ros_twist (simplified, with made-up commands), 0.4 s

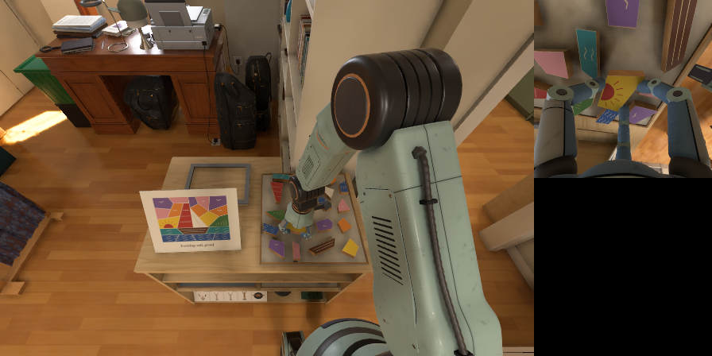R 379 102 64, 0 0 -100, -96 27 0, 48, tips 0 -36 146, 25 16 145, -24 16 145. Base. Camera 43 209 798, 60 -1 -80, -1 -100 0

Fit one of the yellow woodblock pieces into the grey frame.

twist: {linear: {x: 0.183, y: 0.131, z: 0.046}, angular: {x: 0.00, y: 0.00, z: -0.98}}
gripper: {position: 0.033}
thumb: {thumb_x: 0.000, thumb_y: 0.000, thumb_z: 0.000}
index: {index_x: 0.003, index_y: -0.003, index_z: 0.000}
middle: {middle_x: -0.003, middle_y: -0.001, middle_z: 0.000}
cmd_vel: {linear: {x: 0.000, y: 0.000}, angular: {z: 0.000}}
